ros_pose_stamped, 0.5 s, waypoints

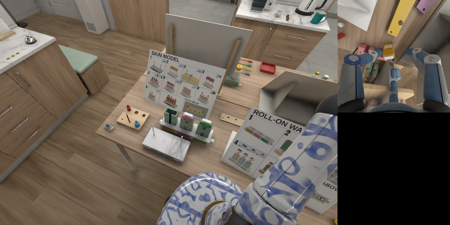R 574 -346 217, 12 -10 -99, 99 -6 13, 60, tips 0 -38 146, 33 19 147, -33 19 147. Base. Camera 6 180 732, 53 24 -81, 41 -91 0
pose: {position: {x: 0.5742, y: -0.3455, z: 0.2169}, orientation: {x: 0.729, y: 0.680, z: 0.011, w: 0.078}}
gripper: {position: 0.0596}
thumb: {thumb_x: 0.0000, thumb_y: -0.0380, thumb_z: 0.1462}
index: {index_x: 0.0325, index_y: 0.0188, index_z: 0.1466}
middle: {middle_x: -0.0329, middle_y: 0.0189, middle_z: 0.1467}
base: {forward: 0.0000, left: 0.0000, turn_left: 0.000}

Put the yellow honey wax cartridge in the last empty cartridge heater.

pose: {position: {x: 0.5947, y: -0.4000, z: 0.1727}, orientation: {x: 0.785, y: 0.610, z: 0.018, w: 0.106}}
gripper: {position: 0.0592}
thumb: {thumb_x: 0.0000, thumb_y: -0.0373, thumb_z: 0.1462}
index: {index_x: 0.0323, index_y: 0.0186, index_z: 0.1468}
middle: {middle_x: -0.0331, middle_y: 0.0195, middle_z: 0.1462}
base: {forward: 0.0000, left: -0.0002, turn_left: 0.000}
